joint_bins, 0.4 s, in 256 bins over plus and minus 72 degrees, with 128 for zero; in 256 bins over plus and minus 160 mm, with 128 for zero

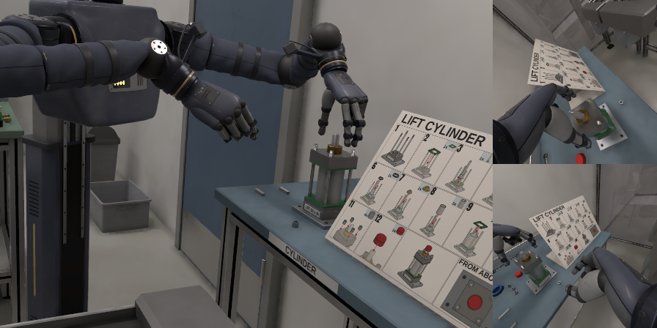R joints 82 56 -80 132 47 -56 112, 495 -64 205, 12 69 -71, 99 -17 0, 12, tips 15 28 125, 15 66 126, 6 43 74, -10 40 66, -21 39 59. L joints 77 43 -61 100 69 -76 23, 592 152 190, 0 0 -100, -87 49 0, 90, tips 15 6 125, 23 -99 125, 6 -99 125, -10 -40 66, -21 -39 59. Torso joints 677. Base. Camera 1055 -956 427, -51 82 -26, 84 54 9

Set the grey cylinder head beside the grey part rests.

128 128 128 128 128 128 128 31 128 128 128 128 128 128 128 128 128 128 128 128 128 128 128 123 129 127 129 124 133 128 237 128 128 128 128 128 128 128 128 128 128 128 128 128 128 128 128 128 128 128
